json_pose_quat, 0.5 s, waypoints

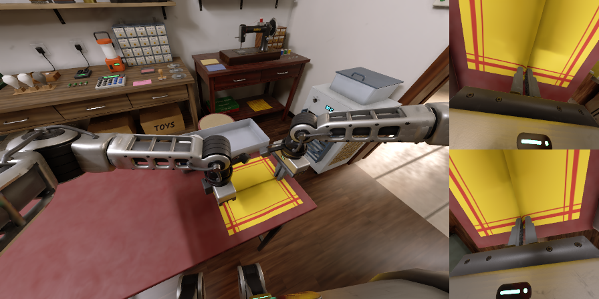R 386 -236 13, -1 4 -100, 97 25 0, 7. L 332 -27 13, 1 -4 -100, -97 -25 0, 7. Base. Camera 118 -10 456, 68 -9 -73, -13 -99 0
{"right": {"position": [0.386, -0.236, 0.013], "rotation": [0.014, -0.610, -0.792, -0.012], "gripper": 0.007}, "left": {"position": [0.332, -0.027, 0.013], "rotation": [0.011, 0.791, -0.611, 0.016], "gripper": 0.007}, "base": [0.000, 0.000, 0.000]}

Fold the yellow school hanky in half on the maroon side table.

{"right": {"position": [0.386, -0.236, 0.010], "rotation": [0.017, -0.610, -0.792, -0.013], "gripper": 0.004}, "left": {"position": [0.331, -0.027, 0.010], "rotation": [0.010, 0.789, -0.614, 0.014], "gripper": 0.000}}
